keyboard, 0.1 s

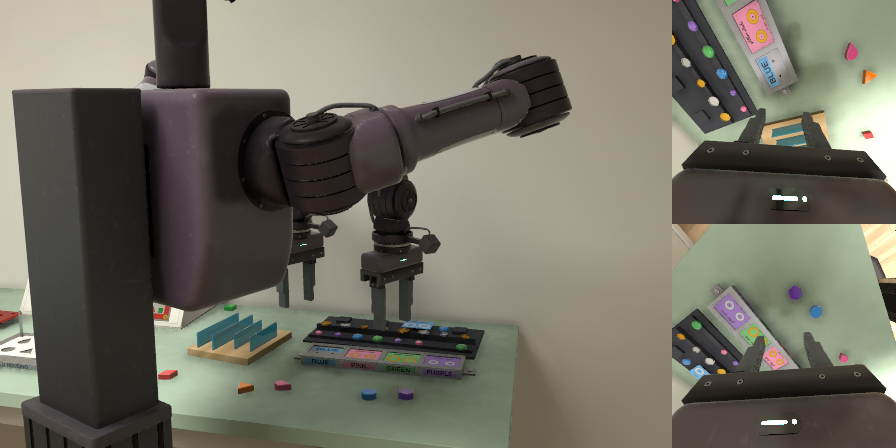R 93 377 1160, 0 100 0, -72 0 -70, 55. L -80 378 1297, 1 100 0, -72 1 -70, 52. Base. Camera 497, 0 18 98, 100 1 0

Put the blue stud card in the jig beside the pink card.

B -4 -9 3.3
